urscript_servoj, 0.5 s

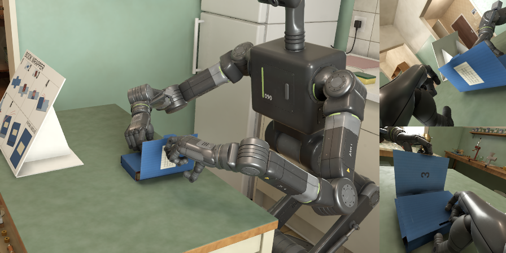R joints 54 37 -41 99 80 -55 3, 541 -64 21, -8 51 -86, 75 60 28, 34, tips 15 13 109, 15 80 110, 7 44 74, -10 40 66, -22 39 60. L joints 44 29 -9 94 88 -65 -43, 590 153 87, 33 -55 -77, -39 66 -64, 32, tips 16 -14 109, 15 -79 109, 7 -43 75, -10 -40 66, -21 -39 60. Torso joints 176. Base. Camera 1144 1033 589, -52 -78 -35, -84 54 5
servoj([0.9440, 0.6472, -0.7137, 1.7333, 1.4005, -0.9612, 0.0551]) # right
rq_move(166) # right
set_thumb([0.015, 0.013, 0.109]) # right
set_index([0.015, 0.080, 0.110]) # right
set_middle([0.007, 0.044, 0.074]) # right
set_ring([-0.010, 0.040, 0.066]) # right
set_little([-0.022, 0.039, 0.060]) # right
servoj([0.7715, 0.5035, -0.1533, 1.6444, 1.5335, -1.1335, -0.7556]) # left
rq_move(169) # left
set_thumb([0.016, -0.014, 0.109]) # left
set_index([0.015, -0.079, 0.109]) # left
set_middle([0.007, -0.043, 0.075]) # left
set_ring([-0.010, -0.040, 0.066]) # left
set_little([-0.021, -0.039, 0.060]) # left
set_torso([0.176])
set_base([0.000, 0.000, 0.0000])

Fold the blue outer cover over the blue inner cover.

servoj([0.9441, 0.6458, -0.7159, 1.7315, 1.3988, -0.9628, 0.0556]) # right
rq_move(167) # right
set_thumb([0.016, 0.013, 0.109]) # right
set_index([0.015, 0.079, 0.111]) # right
set_ring([-0.010, 0.040, 0.065]) # right
set_little([-0.021, 0.039, 0.059]) # right
servoj([0.6615, 0.4130, -0.1930, 1.6633, 1.4546, -1.0046, -0.8092]) # left
rq_move(167) # left
set_index([0.015, -0.080, 0.109]) # left
set_middle([0.007, -0.043, 0.074]) # left
set_little([-0.021, -0.039, 0.059]) # left
set_base([0.000, 0.000, 0.0001])
